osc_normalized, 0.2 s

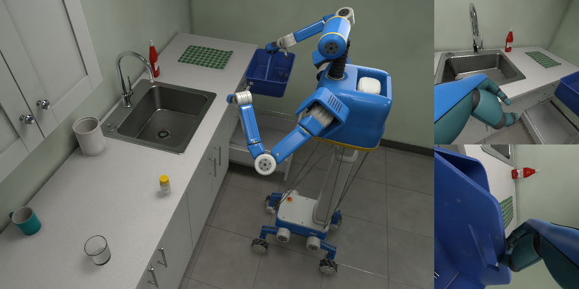R 447 -538 1198, 3 -67 -74, 100 6 -2, 7, tips 14 36 124, 20 58 125, 4 58 125. L 491 71 1223, -24 -68 -70, -97 13 20, 11, tips 15 -28 125, 15 -65 126, 6 -43 74. Base. Camera 131 1456 2330, 24 -67 -71, -94 -33 -1

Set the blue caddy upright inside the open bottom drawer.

[-0.068, -0.126, -0.258, 0.000, -0.001, -0.020, 1.00, -0.002, -0.001, 0.006, 0.000, 0.000, 0.000, 0.004, -0.006, -0.006, 0.000, 0.000, 0.000, 0.000, 0.000, 0.000, 0.78, 0.000, 0.000, 0.000, 0.000, 0.000, 0.000, 0.000, 0.000, 0.000, 0.000, 0.000, 0.000]
